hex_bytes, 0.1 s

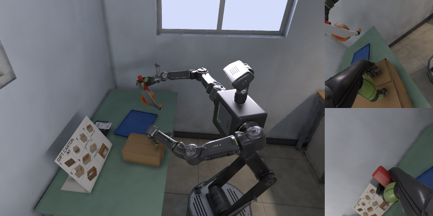R -199 780 1445, -60 2 -80, -76 27 58, 0, tips 10 53 111, 19 32 102, 5 36 77, -8 26 75, -19 27 74. L -50 1058 1111, -1 100 0, -6 0 -100, 46, tips 15 -16 124, 21 -75 125, 4 -79 125, -12 -80 122, -28 -82 110. Base. Camera 1177, -1 57 82, 100 1 0

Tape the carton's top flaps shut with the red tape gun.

83483891C80A80E7D7FFF8008008008008008008008008008008008008008008008008008008008008007FA800800800800800800800800800800800800800800800800800800
